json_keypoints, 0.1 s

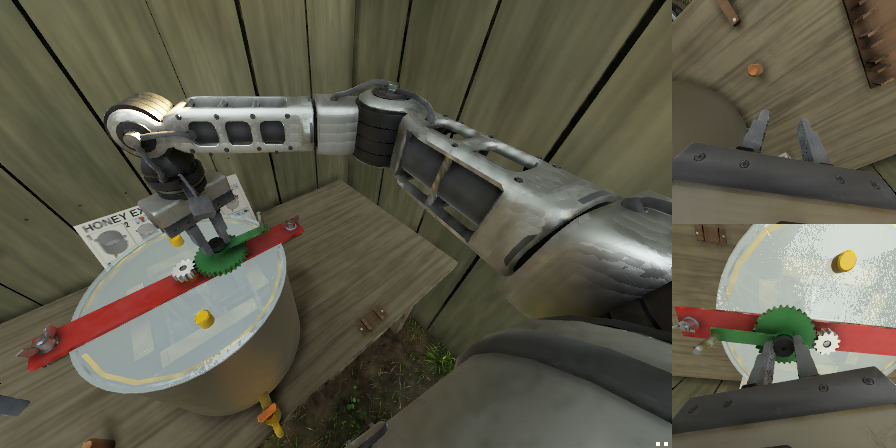R 458 29 359, 0 0 -100, -48 88 0, 26. L 425 422 195, -1 0 -100, 59 81 0, 40. Base. Head -28 44. Camera 113 -38 669, 64 -34 -69, -47 -88 0
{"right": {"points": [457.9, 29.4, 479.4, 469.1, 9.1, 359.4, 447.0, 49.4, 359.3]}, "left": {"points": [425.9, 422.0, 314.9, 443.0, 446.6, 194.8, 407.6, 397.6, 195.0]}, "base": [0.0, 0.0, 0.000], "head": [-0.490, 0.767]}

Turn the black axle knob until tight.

{"right": {"points": [457.9, 29.5, 479.4, 460.8, 19.7, 359.4, 455.3, 38.9, 359.4]}, "left": {"points": [425.8, 421.8, 315.1, 442.8, 446.4, 195.1, 407.4, 397.4, 195.2]}, "base": [-0.3, 0.0, 0.000]}
